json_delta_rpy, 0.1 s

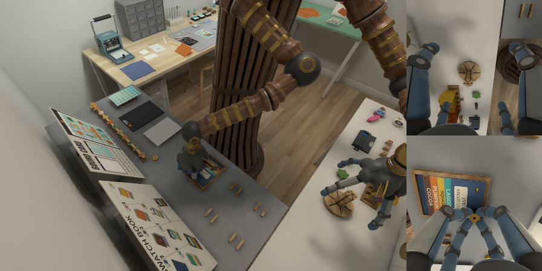R 485 -291 41, 1 0 -100, 10 -99 0, 18, tips 0 -19 178, 19 0 178, 0 19 178, -19 0 179. L 661 285 213, 0 0 -100, 0 -100 0, 195, tips 0 110 179, 110 0 179, 0 -110 179, -110 0 179. Base. Camera 927 -275 859, -62 3 -78, 1 100 3

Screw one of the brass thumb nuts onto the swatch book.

{"right": {"position": {"x": 0.2, "y": 0.3, "z": -0.3}, "rotation": {"roll": 0.3, "pitch": 0.3, "yaw": -12.2}, "grip": 0.02}}
